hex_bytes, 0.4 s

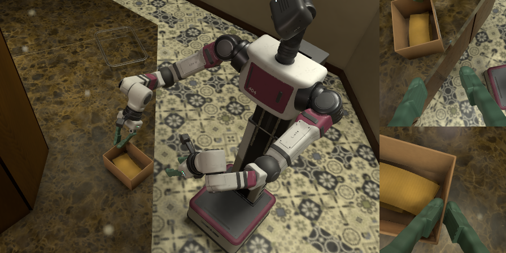R -174 1052 759, -37 82 -44, -76 1 65, 1. L 39 963 613, -45 80 39, 65 0 76, 45. Camera 1124, 7 77 63, 100 -9 0

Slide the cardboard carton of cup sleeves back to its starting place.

A7B9B89BD7AD805857FFF8008008008008008008CC
